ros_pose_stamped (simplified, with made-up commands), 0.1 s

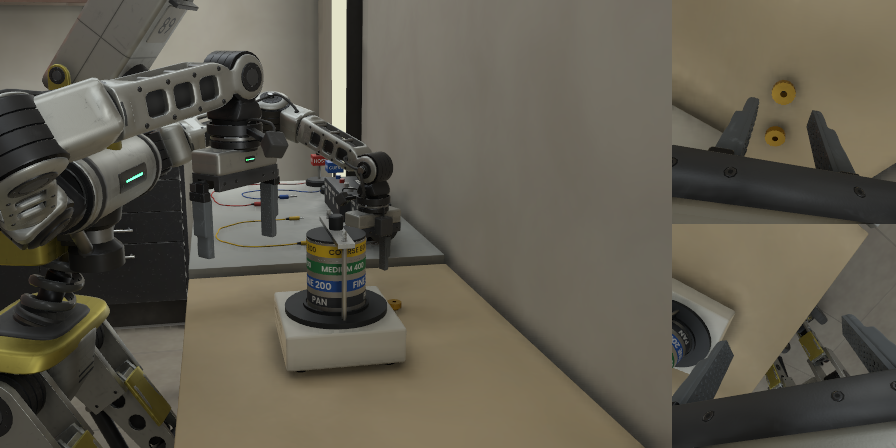R 340 -230 1054, 0 0 -100, -50 -86 0, 110. L 504 263 853, 0 0 -100, 77 64 0, 50. Base. Camera 537 -1068 1298, -8 96 -26, 100 8 0
right_pose: {position: {x: 0.3399, y: -0.2299, z: 1.0536}, orientation: {x: -0.966, y: 0.260, z: 0.000, w: 0.001}}
right_gripper: {position: 0.1100}
left_pose: {position: {x: 0.5042, y: 0.2630, z: 0.8533}, orientation: {x: 0.423, y: 0.906, z: -0.002, w: 0.001}}
left_gripper: {position: 0.0498}
base: {forward: 0.0000, left: 0.0000, turn_left: 0.000}

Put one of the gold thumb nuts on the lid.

right_pose: {position: {x: 0.3400, y: -0.2298, z: 1.0536}, orientation: {x: -0.966, y: 0.260, z: 0.000, w: 0.001}}
left_pose: {position: {x: 0.5043, y: 0.2629, z: 0.8501}, orientation: {x: 0.424, y: 0.906, z: -0.002, w: 0.001}}
base: {forward: -0.0001, left: 0.0000, turn_left: 0.000}
